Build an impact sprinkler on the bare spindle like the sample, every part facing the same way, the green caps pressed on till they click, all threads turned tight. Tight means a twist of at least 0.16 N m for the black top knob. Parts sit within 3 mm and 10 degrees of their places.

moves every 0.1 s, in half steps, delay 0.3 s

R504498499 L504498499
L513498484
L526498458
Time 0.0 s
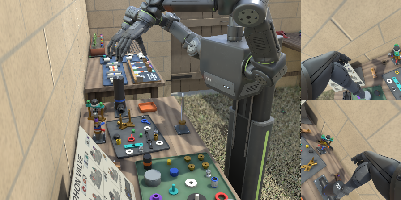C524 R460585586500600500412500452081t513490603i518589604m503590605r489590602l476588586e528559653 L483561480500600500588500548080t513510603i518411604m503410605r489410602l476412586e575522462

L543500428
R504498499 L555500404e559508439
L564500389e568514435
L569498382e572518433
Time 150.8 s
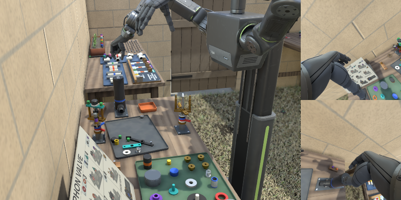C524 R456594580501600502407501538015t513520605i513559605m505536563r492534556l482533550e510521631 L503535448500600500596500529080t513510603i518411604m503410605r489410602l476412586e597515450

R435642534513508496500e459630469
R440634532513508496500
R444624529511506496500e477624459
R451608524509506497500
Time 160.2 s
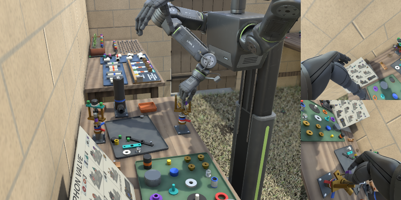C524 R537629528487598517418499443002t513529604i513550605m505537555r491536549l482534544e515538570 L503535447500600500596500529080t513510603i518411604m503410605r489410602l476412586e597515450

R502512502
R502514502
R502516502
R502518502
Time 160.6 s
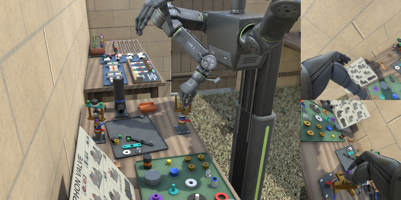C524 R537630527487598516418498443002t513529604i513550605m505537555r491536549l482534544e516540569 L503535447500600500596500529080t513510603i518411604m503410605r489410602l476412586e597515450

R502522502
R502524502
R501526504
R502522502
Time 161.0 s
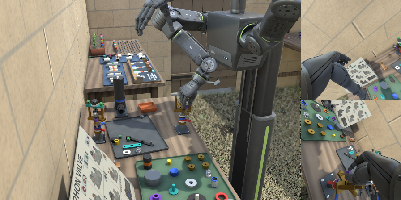C524 R538633527487598516418498442002t513529604i513550605m505537555r491536549l482534544e516542568 L503535447500600500596500529080t513510603i518411604m503410605r489410602l476412586e597515450

R502516502500502502500
R498508502500510502500
R494504501500520500500e513498486
R492500501500528500500e515492484
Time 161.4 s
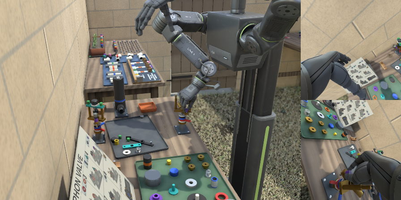C524 R537638527487598516418498443002t513529604i513550605m505537555r491536549l482534544e516545567 L503535447500600500596500529080t513510603i518411604m503410605r489410602l476412586e597515450

R492498501500530500500e519488481
R494498499500524500500e512492488
hold
hold
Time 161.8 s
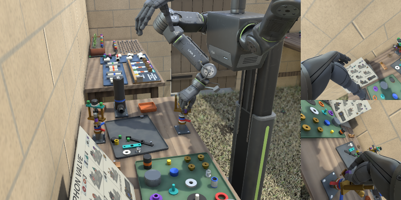C524 R536638527489598518411498454002t513529604i513550605m505537555r491536549l482534544e518545565 L503535447500600500596500529080t513510603i518411604m503410605r489410602l476412586e597515450

Rt502506499
hold
hold
hold
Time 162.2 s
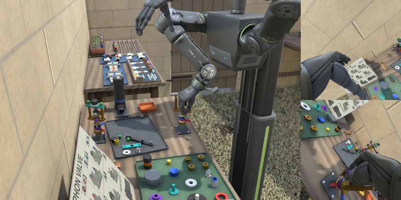C524 R536638527490598518409498459003t513529604i513550605m505537555r491536549l482534544e519544564 L503535447500600500596500529080t513510603i518411604m503410605r489410602l476412586e597515450

hold
R501502504
hold
Rt500507498
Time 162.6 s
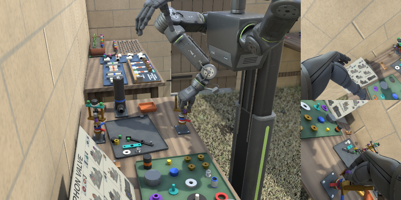C524 R536638527490598518409498459003t514528605i513550605m505537555r491536549l482534544e519544564 L503535447500600500596500529080t513510603i518411604m503410605r489410602l476412586e597515450

hold
hold
Rt500503499i501497499
Rt501500500i500499500
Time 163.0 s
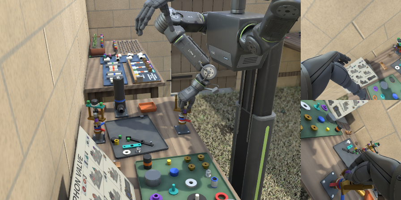C524 R536638527490598519409498459003t514529605i513550605m505537555r491536549l482534544e519545564 L503535447500600500596500529080t513510603i518411604m503410605r489410602l476412586e597515450

Rt500499500i500501500
Rt500498500i499502500
Rt500497500i500502500
Rt500497500i500503500
Rt500494500i500505500m500500502r500499502l500500501
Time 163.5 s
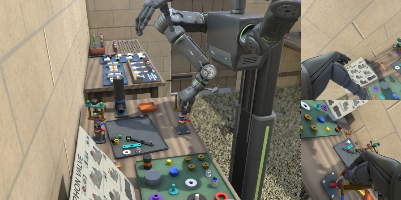C524 R536638527490598519409498459004t514527605i513552606m505537555r491536549l482534544e519545564 L503535447500600500596500529080t513510603i518411604m503410605r489410602l476412586e597515450

Rt499495500r500498503l500500502
Rt499497500m500498504r500499502l500500503
Rm500499504r500500502
R500492502m500500504r500500502
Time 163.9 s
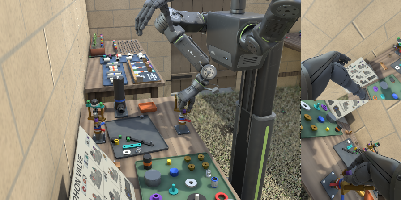C524 R536638527490598519409498459012t513522605i513556605m505537557r491535550l481534545e519545564 L503535447500600500596500529080t513510603i518411604m503410605r489410602l476412586e597515450

R498482502501500496500m500500502l500500501
R484474497m500500502r500500502l500500501e481492525
R463472490m500500501e469498539
R440474484r500500502e461508548
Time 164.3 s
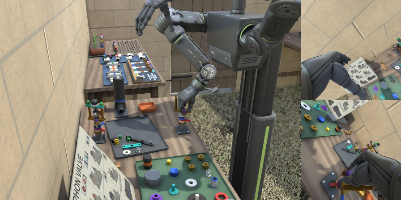C524 R536638527490598518409498459013t513521605i513558605m505536561r491534553l481534548e519544564 L503535447500600500596500529080t513510603i518411604m503410605r489410602l476412586e597515450

R421478478l501500501e458518554
R417474488500496500500e454518565
R421462511500492500500e454504579
R425444538500486500500l500499500e455482598
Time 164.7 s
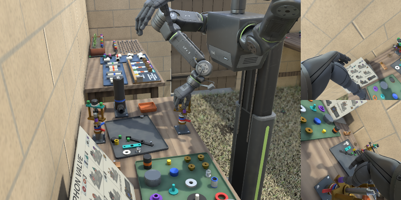C524 R529634525492598519409500459013t513521605i513558605m505536562r491534555l481534548e515544569 L503535447500600500596500529080t513510603i518411604m503410605r489410602l476412586e597515450

R421426558500480502500
R415412569502478502500l500499500
R410404576502474502500l501500501
R408402577502474500500
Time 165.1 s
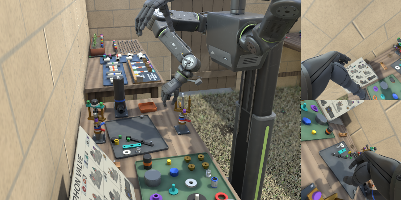C524 R516627526491598519411501455013t513521605i513558605m505536562r491534555l482534549e507544581 L503535447500600500596500529080t513510603i518411604m503410605r489410602l476412586e597515450

R405402579500474500500e508434654
R405400579500474500500
R406400577500474502500
R410404574502476502500
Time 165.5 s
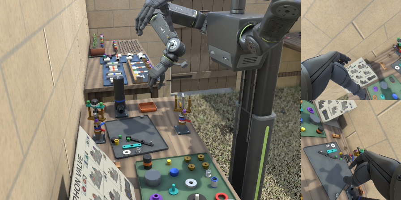C524 R501612538488598518418501442013t513521605i513558605m505536562r491534555l482533550e504534604 L503535448500600500596500529080t513510603i518411604m503410605r489410602l476412586e597515450

R417412569502476502500
R426422562502480502500
R436434554500482502500
R446444545500486500500e524494551
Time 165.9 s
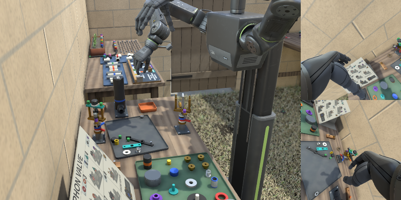C524 R486596550485597516427500431013t513521605i513558605m505536562r491534555l482533550e508525628 L503535448500600500596500529080t513510603i518411604m503410605r489410602l476412586e597515450

R457454537500488500500
R471466526
R485480516500494502500
hold
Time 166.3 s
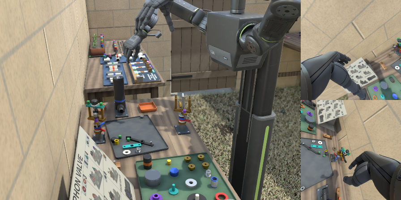C524 R475586559483597515434500425013t513521605i513558605m505536562r491534555l482533550e512524641 L503535448500600500596500529080t513510603i518411604m503410605r489410602l476412586e597515450

hold
hold
hold
R502504500 L504502503
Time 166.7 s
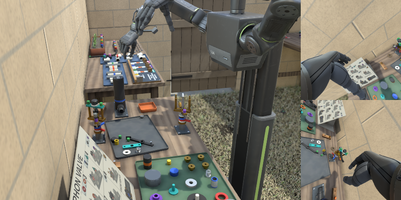C524 R472583561482597514437500422013t513521605i513558605m505536562r491534555l482533550e514524644 L503535448500600500596500529080t513510603i518411604m503410605r489410602l476412586e597515450

R502514500e499514496 L504514503e496514499
R502532502e499530496 L502530502e496532501
R502550502e499548496 L502550502e496548499
R502564502e494558497 L502564502e498558498
R502562502e494560497 L502564502e498558498
R502558502e496558497 L502558500e498556500
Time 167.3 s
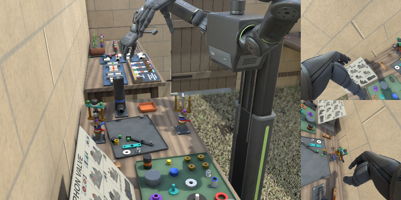C524 R472586561482597514437500422013t513521605i513558605m505536562r491534555l482533550e514527644 L503538448500600500596500529080t513510603i518411604m503410605r489410602l476412586e597519450

R504554503e498556498 L504552501e496554501
R504552503e499556496 L504550503e496554501
R504552501e499556496 L504552503e496554501
R502552500e499556496 L502552502e496554501
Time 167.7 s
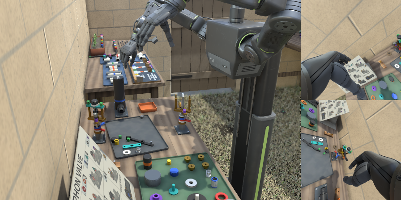C524 R472595561482597514437500422013t513521605i513558605m505536562r491534555l482533550e514535644 L503547448500600500596500529080t513510603i518411604m503410605r489410602l476412586e597526449

R502544500e501552496 L502544502e495552503
R502530502e502540498 L502530502e493538505
hold
hold
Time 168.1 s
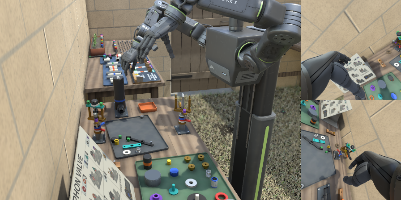C524 R472604561482597514437500422013t513521605i513558605m505536562r491534555l482533550e514543644 L503556448500600500596500529080t513510603i518411604m503410605r489410602l476412586e597535449

hold
hold
hold
R485506514502498500500
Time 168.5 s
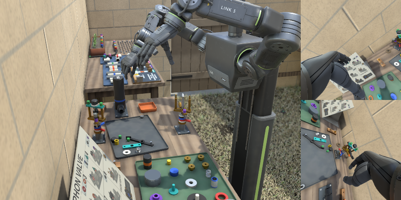C524 R472607561482597514437500422013t513521605i513558605m505536562r491534555l482533550e514548644 L503559448500600500596500529080t513510603i518411604m503410605r489410602l476412586e597540450

R469512527502494500500
R448520546500490500500
R431526559500484500500
R414532575500482500500
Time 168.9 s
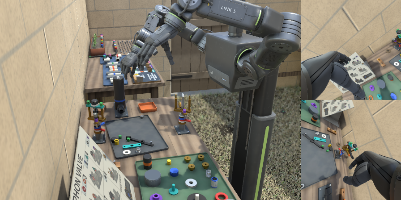C524 R471608562482597515437500422013t513521605i513558605m505536562r491534555l482533550e514548644 L503560448500600500596500529080t513510603i518411604m503410605r489410602l476412586e597540450

R402536585502478500500
R393540591502478502500e495554528
R388540595500476502500e489558516
R386542596499476504500e485558506
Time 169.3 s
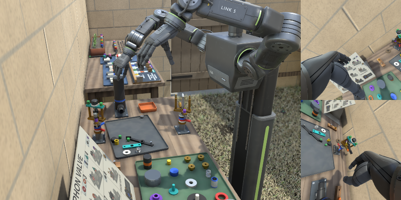C524 R459612571481597514444501417013t513521605i513558605m505536562r491534555l482533550e514554650 L503560448500600500596500529080t513510603i518411604m503410605r489410602l476412586e597540450

R388546595499476504500
R398560588501476504500
R410576578501476504500
R431592559501478504500
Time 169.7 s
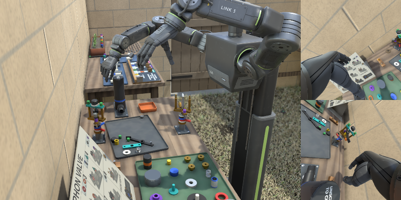C524 R441619586480597511456501410013t513521605i513558605m505536562r491534555l482533550e513564653 L503560448500600500596500529080t513510603i518411604m503410605r489410602l476412586e597540450

R454600543501480504500
R476596524501482504500
R490588512500484502500
R499572504500488502500
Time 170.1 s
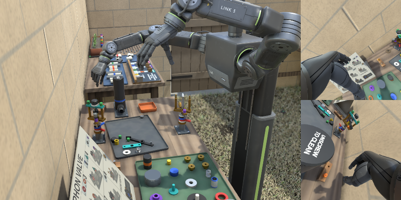C524 R426631598477597508467500405013t513521605i513558605m505536562r491534555l482533550e508576650 L503560448500600500596500529080t513510603i518411604m503410605r489410602l476412586e597540450

R502558502500490502500e490534478
R502536500
hold
hold
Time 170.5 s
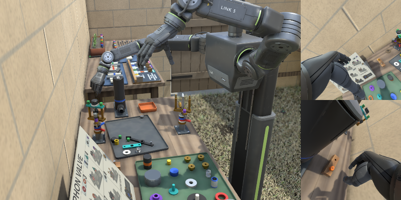C524 R424645601476597506475500403013t513521605i513558605m505536562r491534555l482533550e506586646 L503560448500600500596500529080t513510603i518411604m503410605r489410602l476412586e597540450

R504500501
hold
hold
R517512493t500499500i500502500
R531526487
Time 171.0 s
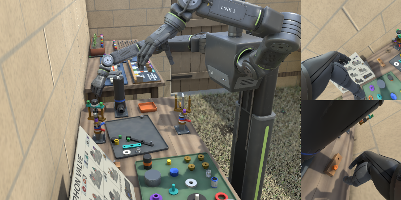C524 R424649601475597506478500403013t513521605i513558605m505536562r491534555l482533550e506588645 L503560448500600500596500529080t513510603i518411604m503410605r489410602l476412586e597540450

R537540484
R533548485t500499500
R522546492
R513540496
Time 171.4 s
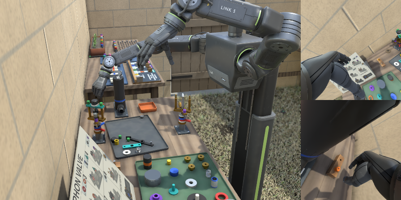C524 R426652599475597506477500403015t513520605i513559606m505536562r491534555l482533550e506588646 L503560448500600500596500529080t513510603i518411604m503410605r489410602l476412586e597540450

R506526499
hold
hold
L504498501
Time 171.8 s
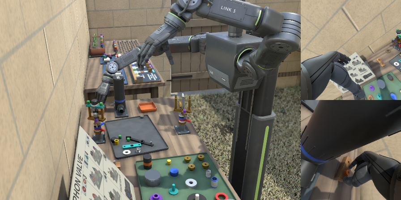C524 R430659598475597506478500403016t513520605i513559606m505536562r491534555l482533550e507591648 L503560448500600500596500529080t513510603i518411604m503410605r489410602l476412586e597540450

R502500500
hold
Ri499499500
Rt500504500i499497500
Rt500506500i500495500
Ri500494500
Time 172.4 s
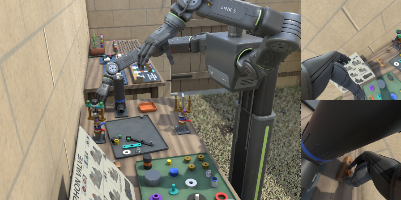C524 R430660598475597506477500403016t513520605i513559605m505536562r491534555l482533550e507592647 L503560448500600500596500529080t513510603i518411604m503410605r489410602l476412586e597540450

Rt500501500i501494500
Ri501494500
Ri501493500
Ri501493500
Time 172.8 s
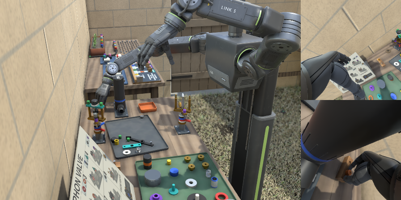C524 R430660598475597506477500403010t513523605i512555606m505536562r491534555l482533550e507592647 L503560448500600500596500529080t513510603i518411604m503410605r489410602l476412586e597540450

Rt500499500i501492500
Ri501492499
Rt500506498i501493497
Rt501513497i502490496m500500498r500500498l500500498
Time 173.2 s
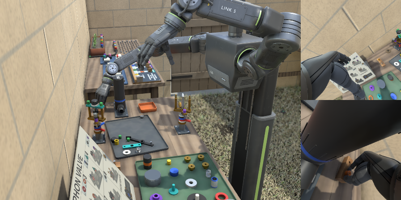C524 R430660598475597506478500403007t513523605i513550606m505536562r491534555l482533550e507592647 L503560448500600500596500529080t513510603i518411604m503410605r489410602l476412586e597540450

Rt501518495i502488494m500500497
Rt502516496r500500497
R502496500i503486494m500500497l501500498
R502490500r500500498
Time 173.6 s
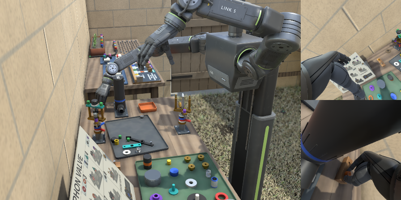C524 R430660598475597506478500403005t512524604i513547606m505536560r491534554l482533549e507592647 L503560448500600500596500529080t513510603i518411604m503410605r489410602l476412586e597540450

R502482500t502512497i502488496m500500497r500500498l500500498
R502476500t501507498i499491497r500500498l500500498
R504472501t502506499i499492498m500500497r500500498
R504466501m500501498r500501498l500501498
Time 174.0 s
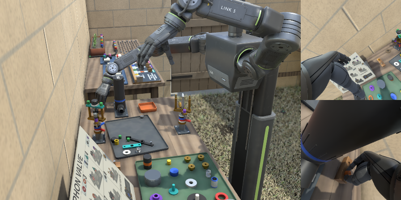C524 R430659598475597506477500403004t512525604i516547606m505536558r492534552l483533547e507592647 L503560448500600500596500529080t513510603i518411604m503410605r489410602l476412586e597540450

R502454500501502496500i501492497m500501499l500501499e500470500
R502438502499506494500t501507498
R507416505496516485500
R520400516492526476500
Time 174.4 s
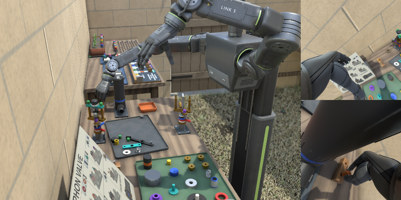C524 R430655598475597506477500403005t513524605i513547606m506537555r492534549l482534545e508590648 L503560448500600500596500529080t513510603i518411604m503410605r489410602l476412586e597540450

R543388534488534465500
R568386552484540461500t500509498e542440564
R586388567481544458500t501511498i502491497r500501499
R597394575479544458500t501512497i502489496m500500499l500500499
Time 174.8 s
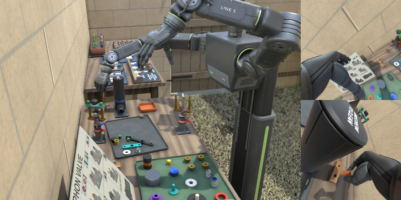C524 R431642599484599505468500405006t513524605i513547606m506537555r492535549l482534544e508583650 L503560448500600500596500529080t513510603i518411604m503410605r489410602l476412586e597540450

R595402575476542461500t501513496i502488495m500500498r500501498
R590412568478540464500t501514496i502486495l500501499
R579424560479534470500i502485494
R568434550480530474500
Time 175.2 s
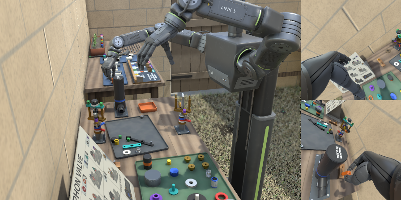C524 R445624609506600496447500415005t513525605i514547606m506538554r492536548l482534544e517574663 L503559448500600500596500529080t513510603i518411604m503410605r489410602l476412586e597540450

R556446542483524481500
R543458534487518483500
R529474521
hold
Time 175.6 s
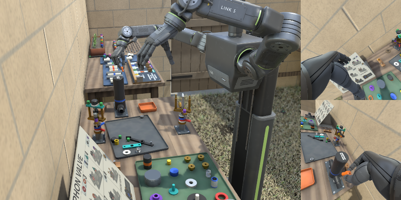C524 R459611619520596480430500429005t513525605i513547606m506537553r492536547l482535543e532575677 L503559448500600500596500529080t513510603i518411604m503410605r489410602l476412586e597540450

R508494503498502498500t501510497i502490496
Rt500507498i501493498
Rm500500501r500500501l501499501
Rm500500502
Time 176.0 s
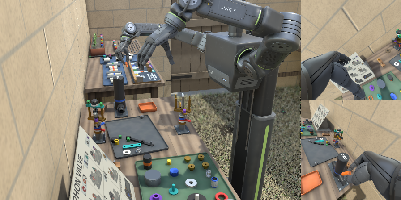C524 R462608621523594476427501432005t513525605i513547606m506537553r492536547l482535543e535576679 L503559448500600500596500529080t513510603i518411604m503410605r489410602l476412586e597540450

hold
hold
R502498498
hold
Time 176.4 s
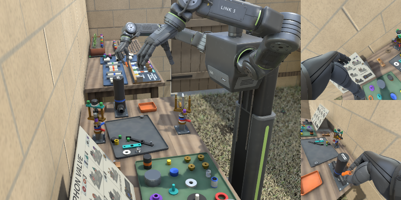C524 R462607622524594475427501432005t513525604i513548606m506537555r492536548l482534544e535576679 L503559448500600500596500529080t513510603i518411604m503410605r489410602l476412586e597540450

Rr500499501l500500501
R504498499
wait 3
R502494498e498488498 L502496500
R502484498e498478498 L502484500e498484500
R502466500e498462498 L502466500e498468500
R502448500e496452497 L504448499e496452501
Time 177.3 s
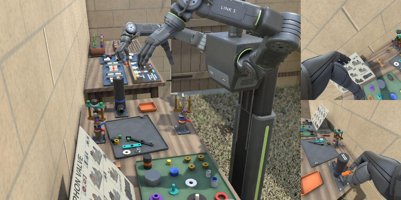C524 R462607621524594475427501432005t513525604i513548606m506537555r492535549l482534545e536576679 L503560448500600500596500529080t513510603i518411604m503410605r489410602l476412586e597540450

R502432500e496444497 L504434499e495442503
R502430500e496440497 L504432499e495440503
R502434500e496440497 L504434501e495440503
R504442501e498442498 L502442500e496444501
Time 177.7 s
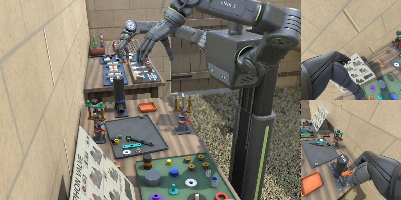C524 R462602621524594475427501432005t513525604i513548606m506537555r492535549l482534545e535569679 L503554448500600500596500529080t513510603i518411604m503410605r489410602l476412586e597533450

R504446499e498444498 L502446500e498446500
R504444499e498444500 L502446500e498446500
R502446498e498444498 L504448501e498446500
R502454500e498448500 L504456501e500448498
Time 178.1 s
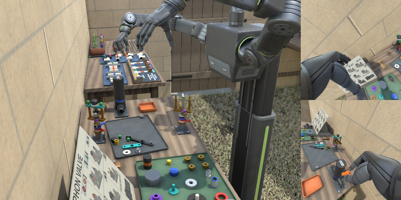C524 R462592621524594475427501432005t513525604i513548606m506537555r492535549l482534545e535562679 L503544448500600500596500529080t513510603i518411604m503410605r489410602l476412586e596526451

R502470500e498460500 L504470499e500462498
hold
hold
L502498500
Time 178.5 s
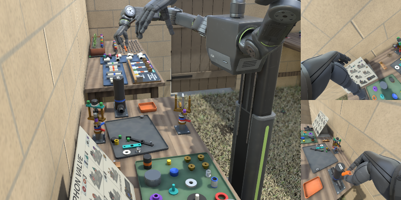C524 R462584621524594475427501432005t513525604i513548606m506537555r492535549l482534545e535553679 L503536448500600500596500529080t513510603i518411604m503410605r489410602l476412586e596517450

L502498500
hold
hold
B500501500
B499507500
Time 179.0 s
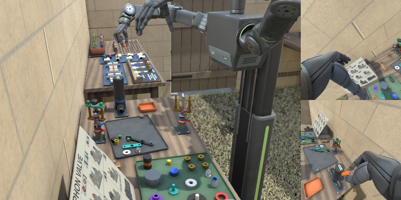C524 R462582621524594475427501432005t513525604i513548606m506537555r492535549l482534545e536550679 L503535448500600500596500529080t513510603i518411604m503410605r489410602l476412586e597515450

B499516500
B498526500
B497535500
B496543500
B496550500
